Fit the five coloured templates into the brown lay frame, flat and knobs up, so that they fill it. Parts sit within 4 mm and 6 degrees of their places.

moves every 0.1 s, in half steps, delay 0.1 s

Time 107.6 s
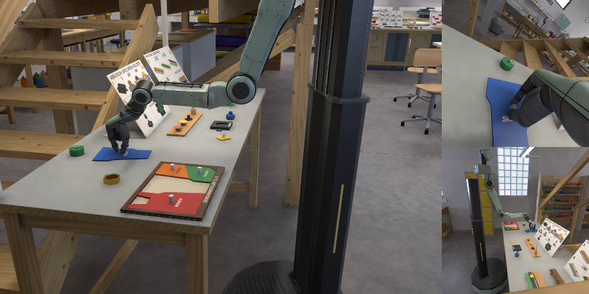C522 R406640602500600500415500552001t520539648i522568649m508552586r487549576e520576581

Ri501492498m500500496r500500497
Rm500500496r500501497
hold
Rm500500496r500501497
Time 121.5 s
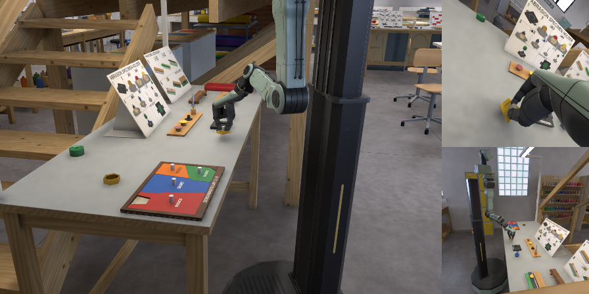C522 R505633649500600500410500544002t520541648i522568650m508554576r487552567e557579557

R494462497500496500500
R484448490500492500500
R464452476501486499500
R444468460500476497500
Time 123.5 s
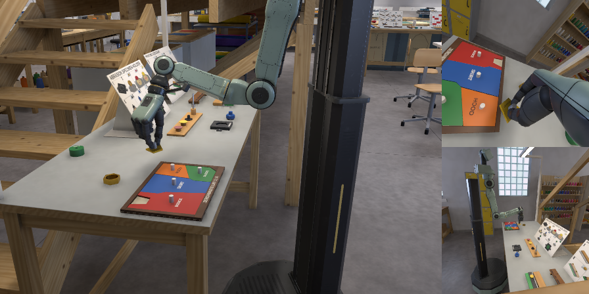C522 R445621568508600504443508418002t520541648i522569650m508554576r487552567e534579580

R487500370493450496500
R494500369493450496500
R500500371493452496500
R507502375493454496500
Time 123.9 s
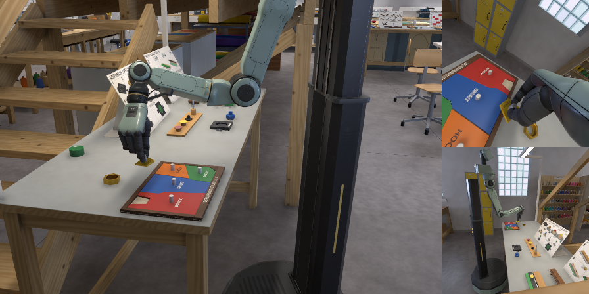C522 R441621536510599505484506401002t520541648i522569650m508554576r487552567e519576574

R510512392493462496500
R510528415494470497500
R508546446494480500500
R504558473494490500500
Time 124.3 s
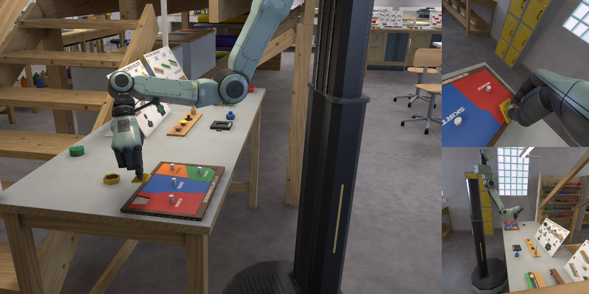C522 R443625513512599505514504401002t520541648i522569650m508554576r487552567e509571564

R503548491
R501530499
R501514501
hold
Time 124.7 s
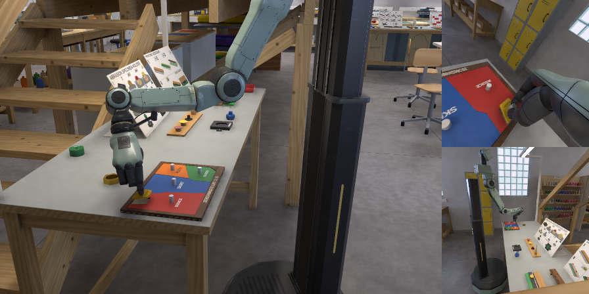C522 R443634509512599504519502402002t520541648i522569650m508554576r487552567e507569563

R499502501
hold
R500500500
hold
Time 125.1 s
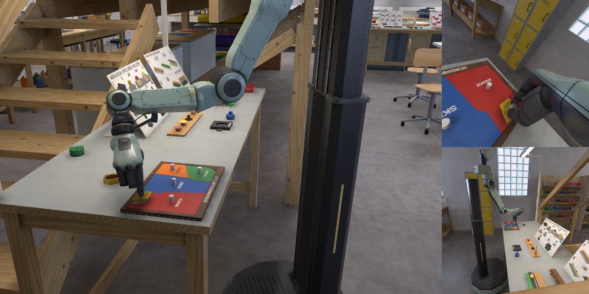C522 R443635509512599503518501402002t520541648i522569650m508554576r487552567e507569563

hold
R500502503
R499506504
R497510503
R499512501
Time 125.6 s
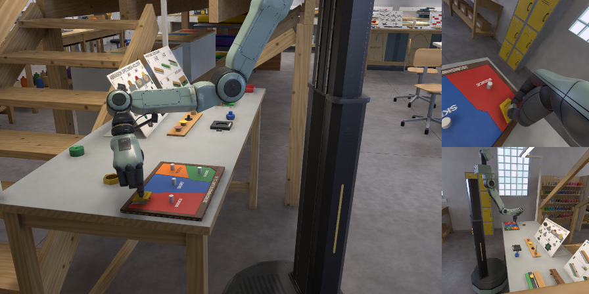C522 R443636509511599503518501402002t520541648i522569650m508554576r487552567e507570563

R499508499
R496504496499500501500
R491502494
R493500496
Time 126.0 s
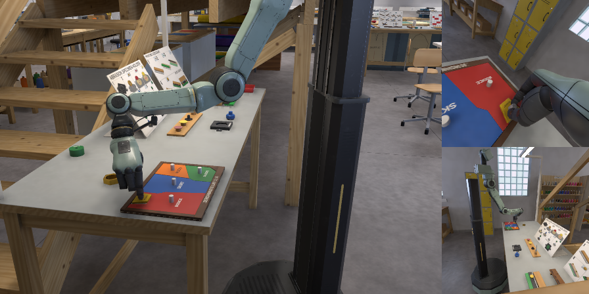C522 R443637509512599503518501402002t520541648i522569650m508554576r487552567e506569563

R494500497497500503500
R497502497496500507500
R501504501493502510500
R503504503490500513500
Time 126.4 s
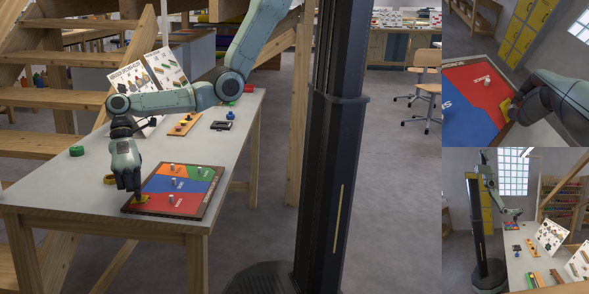C522 R441638508510600502518500402002t520541648i522568650m508554576r487552567e507569563

R504504504492500511500
R503504503496500507500
R503504503
hold
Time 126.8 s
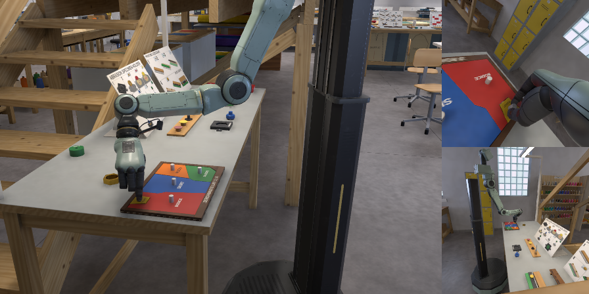C522 R442639509501600496518496402002t520541648i522568650m508554576r487552567e512572565

hold
hold
hold
Rt500504499i500495499
R500500500500498500500t500499500i500499500
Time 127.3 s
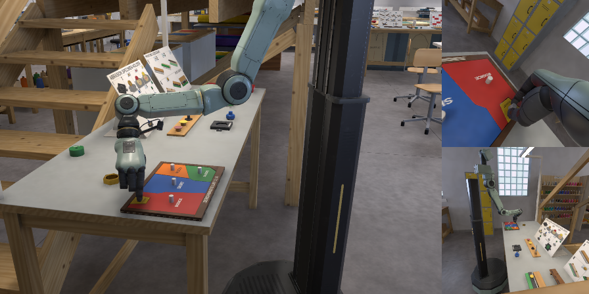C522 R442639509501600496519496402001t520541648i522569650m508554576r487552567e512572565

Ri500501500
R500502500500500500500
R500500500500502500500t500499500i500501500
Ri500501500
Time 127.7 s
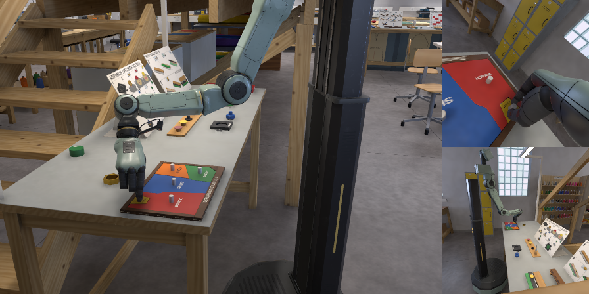C522 R442639509501600496519496402004t520539648i521570651m508554576r487552567e512572565

Rt500495500i499505499m500500501r500500501
R500496500t500492500i499510499m500501504r500498505
R500492500t500489500i498513499m500498508r500499506
R501484501t500490500i499511500m500496507r500499506
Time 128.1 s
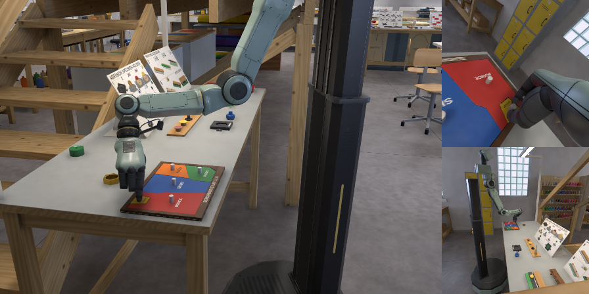C522 R442638509501600496518496402011t520535648i521575650m508554577r487552569e512572565

R503460503t500494500m500499507r500499506
R506430503t500498500m500500506r500498505
R514404508501500501500m500501504r500498504
R524392515503500500500t500501500m500500503
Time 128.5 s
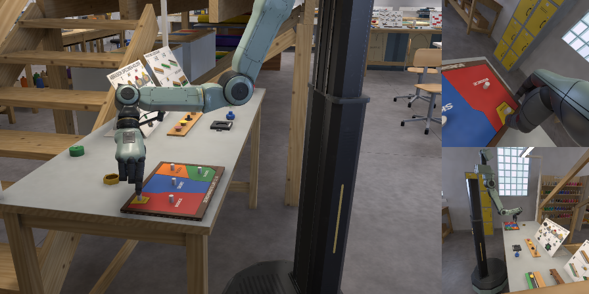C522 R443632509501600496518496402024t519526648i520586650m508552586r487550576e514573566

R536410521506500500500r500500502
R543438525507500499500r500500501
R536466521
R521488513
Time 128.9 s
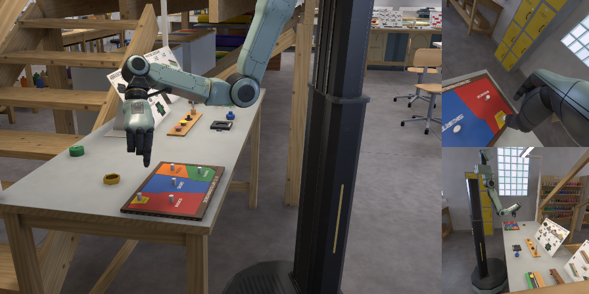C522 R450610514499600499518499402023t519526648i520586650m508552590r487549580e519575568

R509498506501500499500
hold
hold
hold
